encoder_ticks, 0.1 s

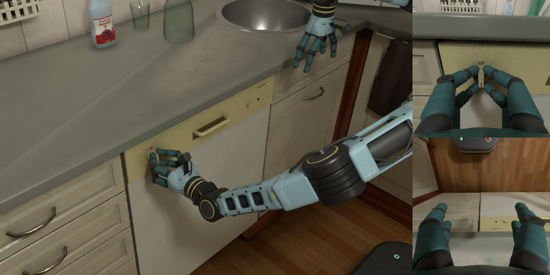R joints 96 0 -79 66 -90 102 157, 506 57 960, 0 0 -100, 0 100 0, 112, tips 19 -66 131, 19 66 131, -19 66 131, -19 -66 131. L joints 39 68 -76 60 -105 -41 -76, 616 557 797, 100 0 0, 0 -100 2, 5, tips 19 10 130, 19 -11 131, -19 -10 131, -19 11 131. Torso joints 599. Camera -98 1067 1524, 58 -55 -60, -69 -73 1
3140,2043,1151,2795,1023,3212,3830,112,19,-66,131,19,66,131,-19,66,131,-19,-66,131,2487,2824,1181,2729,849,1578,1188,5,19,10,130,19,-11,131,-19,-10,131,-19,11,131,599

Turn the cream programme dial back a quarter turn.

3140,2043,1152,2795,1023,3212,3830,112,19,-66,131,19,66,131,-19,66,131,-19,-66,131,2487,2827,1180,2733,852,1578,1221,0,19,-2,125,19,8,121,-19,9,121,-19,-7,122,599
